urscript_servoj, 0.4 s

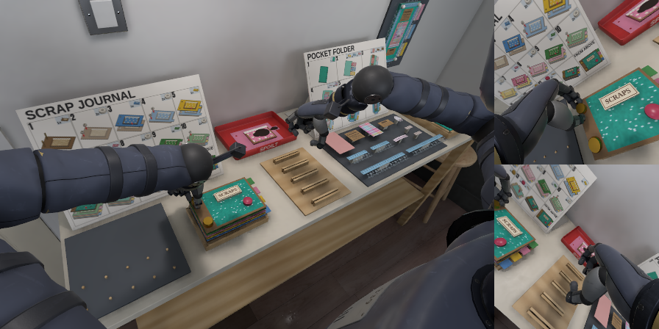R joints 77 63 -66 126 66 -78 46, 488 -214 173, 0 0 -100, 96 26 -1, 24, tips 17 20 106, 17 74 108, 7 44 74, -10 40 66, -22 39 60. L joints 110 32 -120 116 62 -62 98, 510 88 82, -9 -6 -99, -100 -3 9, 19, tips 15 -30 125, 24 -66 126, 6 -61 125, -10 -42 58, -22 -41 53. Torso joints 602. Base. Camera 106 206 598, 61 -39 -69, -50 -86 6
servoj([1.3464, 1.1071, -1.1487, 2.1980, 1.1602, -1.3566, 0.8046]) # right
rq_move(192) # right
set_thumb([0.017, 0.020, 0.106]) # right
set_index([0.017, 0.074, 0.108]) # right
set_middle([0.007, 0.044, 0.074]) # right
set_ring([-0.010, 0.040, 0.066]) # right
set_little([-0.022, 0.039, 0.060]) # right
servoj([1.9144, 0.5509, -2.0988, 2.0247, 1.0806, -1.0793, 1.7052]) # left
rq_move(204) # left
set_thumb([0.015, -0.030, 0.125]) # left
set_index([0.024, -0.066, 0.126]) # left
set_middle([0.006, -0.061, 0.125]) # left
set_ring([-0.010, -0.042, 0.058]) # left
set_little([-0.022, -0.041, 0.053]) # left
set_torso([0.602])
set_base([0.000, 0.000, 0.0000])

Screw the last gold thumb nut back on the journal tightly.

servoj([1.3465, 1.1084, -1.1485, 2.1992, 1.1602, -1.3566, 0.8046]) # right
rq_move(191) # right
set_index([0.017, 0.074, 0.107]) # right
set_little([-0.021, 0.039, 0.060]) # right
servoj([1.9771, 0.6435, -2.2172, 1.9772, 1.2679, -0.5956, 0.8408]) # left
rq_move(244) # left
set_thumb([0.015, -0.031, 0.125]) # left
set_index([0.023, -0.062, 0.125]) # left
set_middle([0.006, -0.061, 0.124]) # left
set_little([-0.021, -0.041, 0.053]) # left
set_base([0.000, 0.000, -0.0004])
